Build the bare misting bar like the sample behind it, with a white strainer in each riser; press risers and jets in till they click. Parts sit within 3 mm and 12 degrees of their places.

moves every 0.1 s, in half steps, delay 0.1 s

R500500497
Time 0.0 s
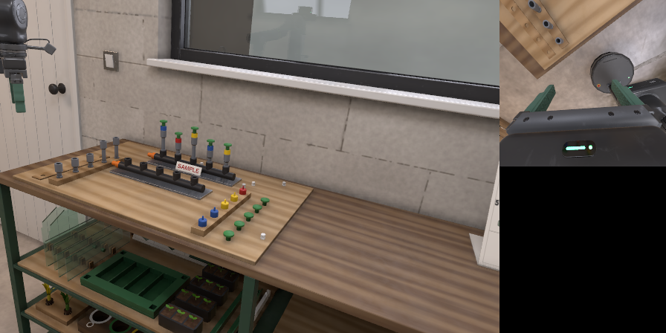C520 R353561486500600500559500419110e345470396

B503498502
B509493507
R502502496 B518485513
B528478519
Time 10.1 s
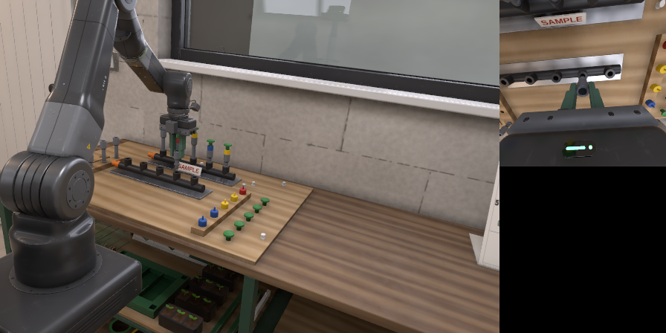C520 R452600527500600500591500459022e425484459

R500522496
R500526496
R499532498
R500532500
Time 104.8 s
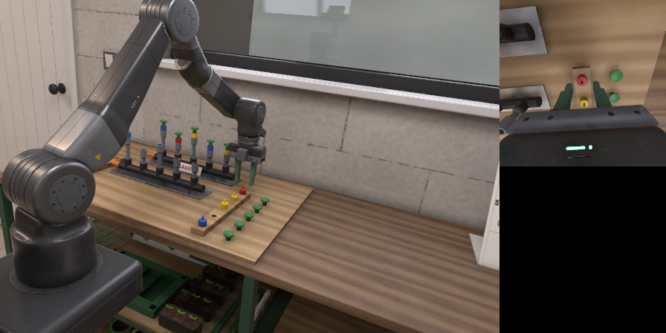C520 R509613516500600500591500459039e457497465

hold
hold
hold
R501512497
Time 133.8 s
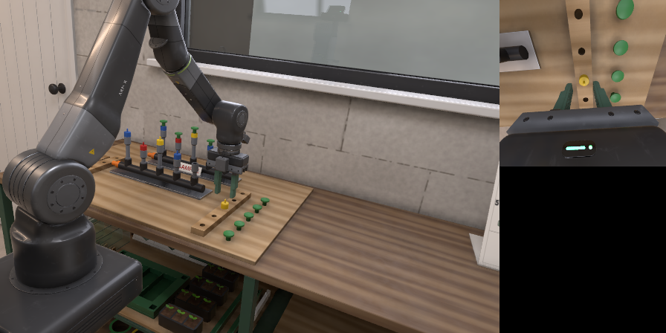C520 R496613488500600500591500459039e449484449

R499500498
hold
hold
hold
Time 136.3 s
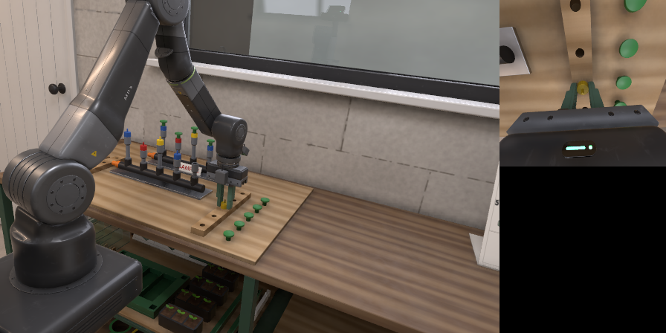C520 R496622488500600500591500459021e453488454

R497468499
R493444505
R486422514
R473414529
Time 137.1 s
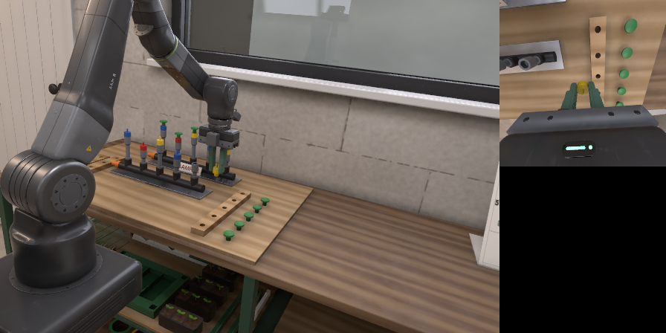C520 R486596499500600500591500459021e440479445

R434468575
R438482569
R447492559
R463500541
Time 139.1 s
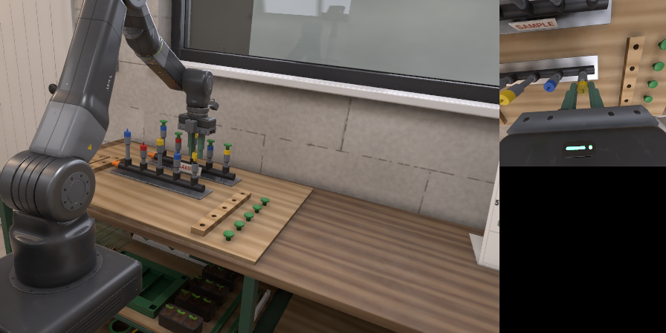C520 R468596520500600500591500459021e432482455

R499518498
R499526498
R499530498
R501526497
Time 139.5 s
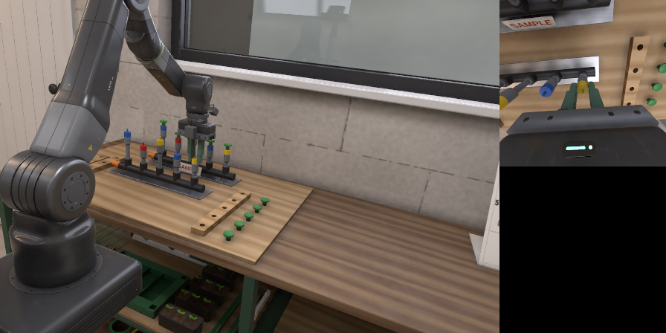C520 R468600520500600500591500459021e433484457

hold
hold
R499510498
R499496498
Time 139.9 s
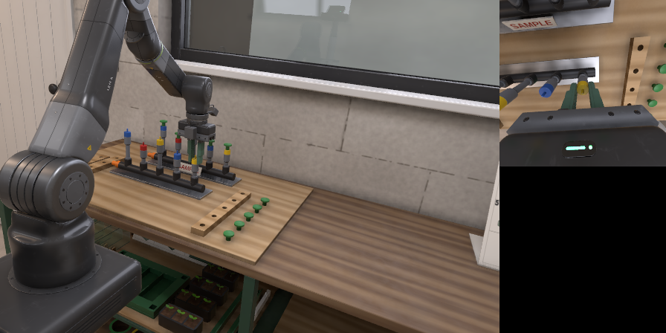C520 R468600520500600501591500459021e433484457

R499494498
hold
hold
R501494497500500500511
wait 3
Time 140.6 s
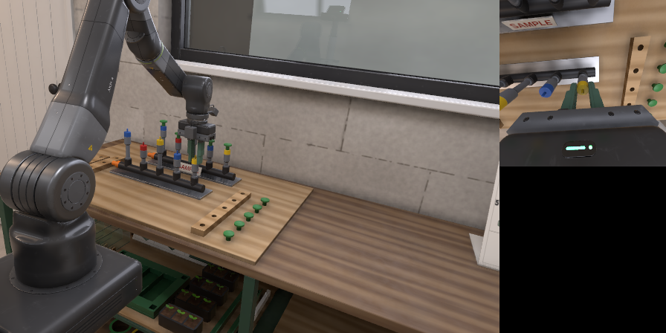C520 R468600520500600501591500459021e433484456

hold
hold
R499486498
R499458498
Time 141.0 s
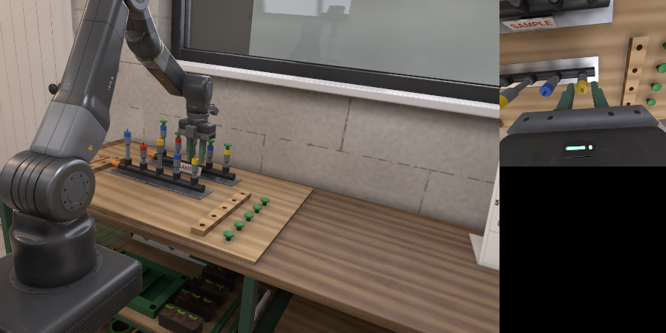C520 R468600520500600500591500459032e433483456

R508444492500500500513
R525452483
R551478472
R576506460
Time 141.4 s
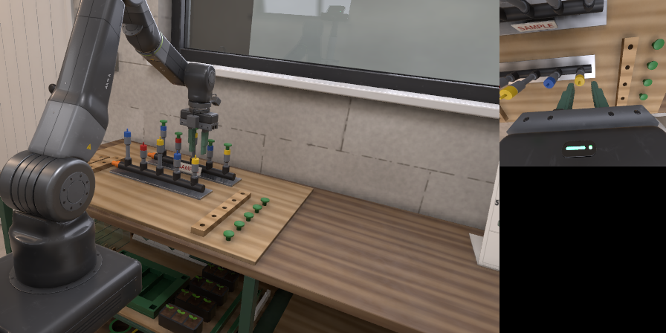C520 R471591518500600500591500459036e432480451

R593528453
R596540449
R592546451
R589550452
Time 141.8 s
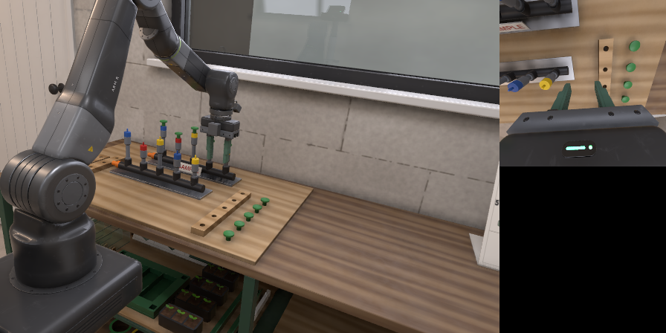C520 R489595510500600500591500459045e442482451

R587554453
R585560454
R576560460
R566556466
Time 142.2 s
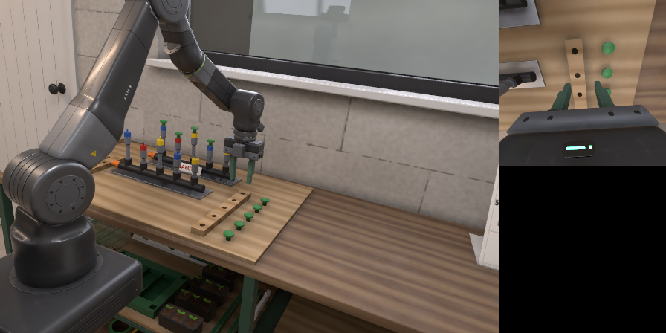C520 R508607500500600500591501459045e455488454

R549544473
R531530481
R513514490
R503504497
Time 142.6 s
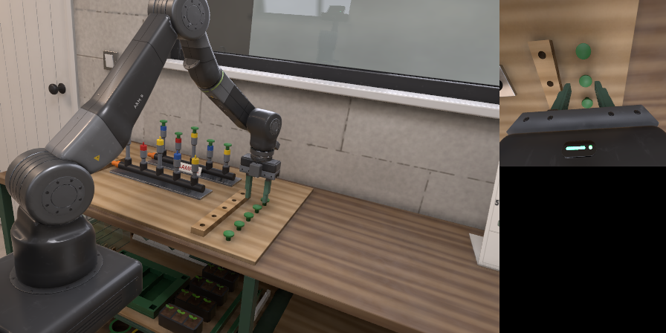C520 R519617494500600500591500459045e464494456

R500500500
hold
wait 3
R496496500
hold
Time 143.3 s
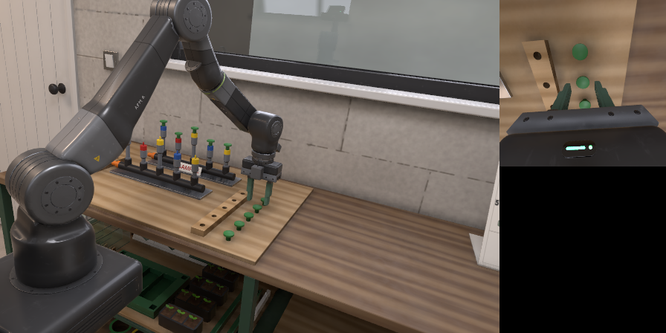C520 R520618494500600500591500459045e465495456

hold
hold
R497518499
R500534500
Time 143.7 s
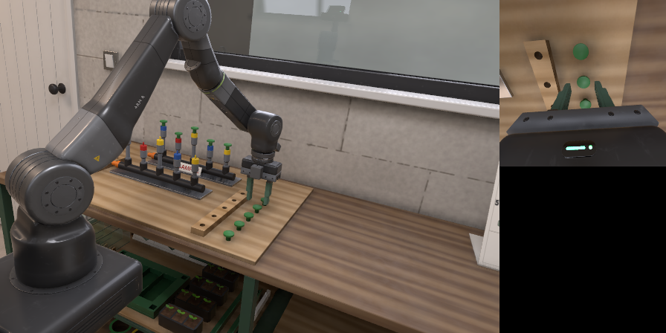C520 R520618494500600500591500459045e465495456

R500532500
R499520498
hold
R497502499
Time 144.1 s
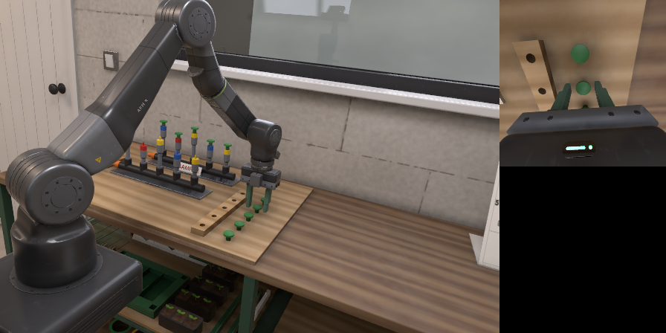C520 R520624494500600500591500459045e467498458

R497500499500500500478
hold
hold
hold
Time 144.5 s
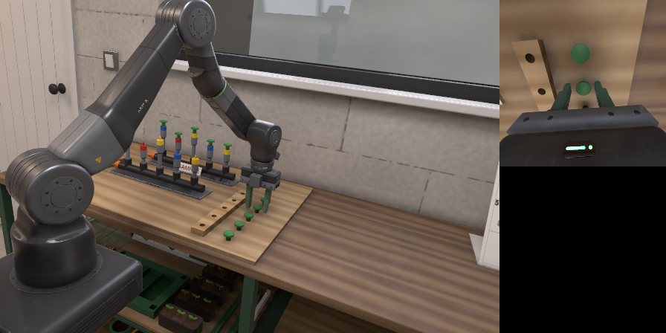C520 R520624494500600500591500459045e467498459

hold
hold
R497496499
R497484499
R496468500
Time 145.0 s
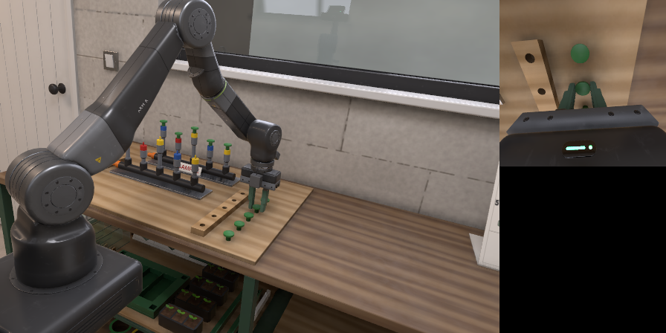C520 R520624494500600500591500459028e467498459

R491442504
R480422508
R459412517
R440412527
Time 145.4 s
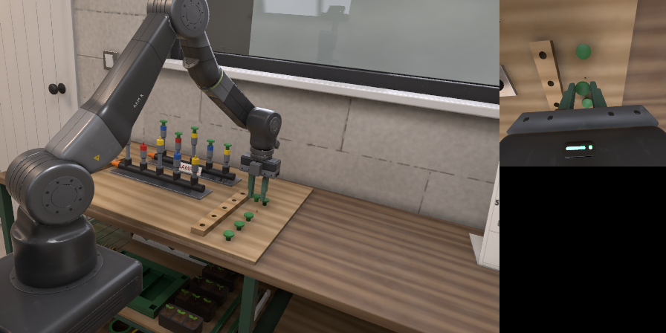C520 R518613495500600500591500459028e462493455

R424420536
R415432540
R408442540
R405448542
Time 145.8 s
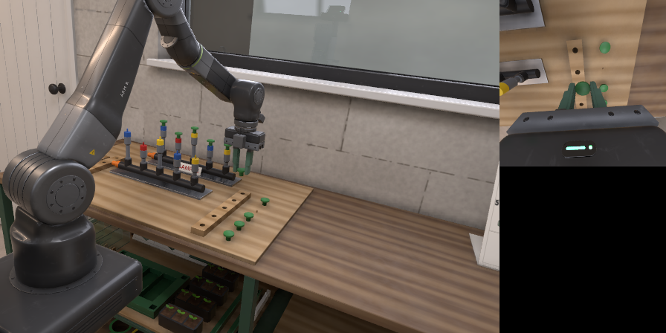C520 R503597502500600500591500459028e449484450

R404454544
R403460547
R400464546
R400468546
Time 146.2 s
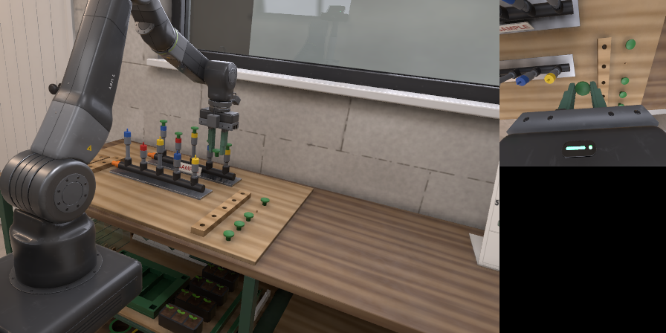C520 R483587512500600500591500459028e437479448

R400472546
R398474547
R398476547
R398478547
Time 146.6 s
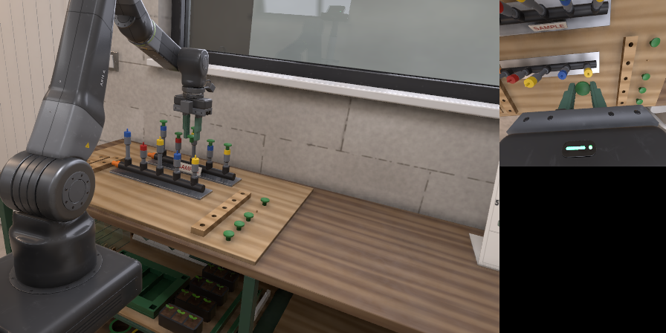C520 R461581522500600500591500459028e427478448

R398482547
R398484547
R397488545
R396490547
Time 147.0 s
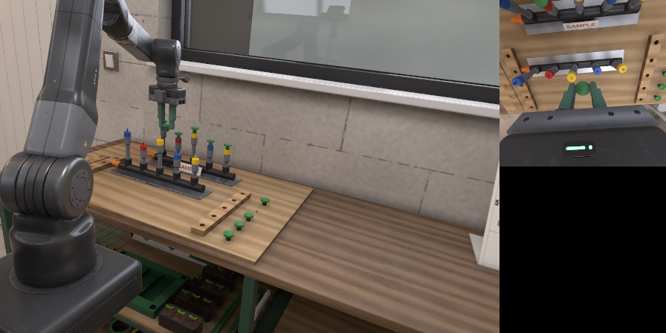C520 R439577532500600500591500459028e419479451

R396494547
R398496547
R409500542
R423502534
